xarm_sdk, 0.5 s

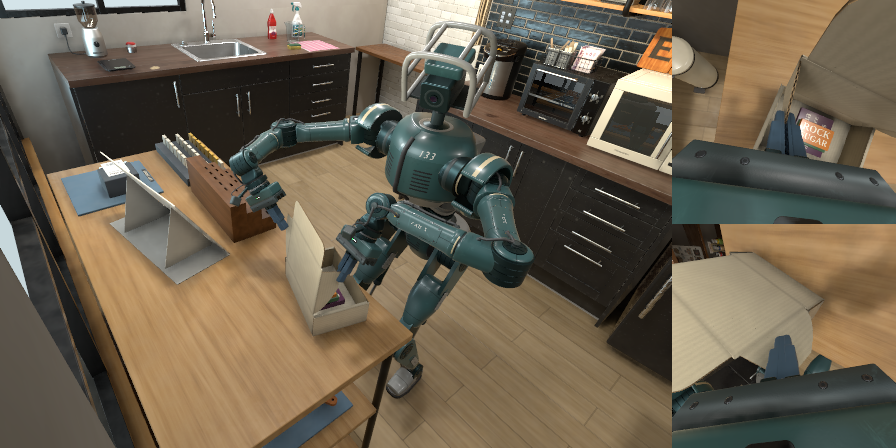R 489 -112 181, -25 58 -78, 30 -72 -63, 0. L 477 142 178, 50 -3 -87, -5 -100 0, 2. Base. Camera 963 672 875, -52 -61 -60, -79 61 7
right.set_servo_cartesian([488.9, -112.3, 180.7, -140.9, 0.0, 22.9])
right.set_gripper_position(0)
left.set_servo_cartesian([476.9, 142.5, 177.8, 180.0, -29.8, -3.1])
left.set_gripper_position(15)
base.move(0.0, 0.0, 0.0)

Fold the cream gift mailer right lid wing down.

right.set_servo_cartesian([461.0, -100.7, 156.9, -140.7, 0.0, 22.0])
right.set_gripper_position(3)
left.set_servo_cartesian([452.4, 128.8, 149.6, 177.4, -46.3, 10.6])
left.set_gripper_position(0)
base.move(-0.1, -0.1, 0.0)
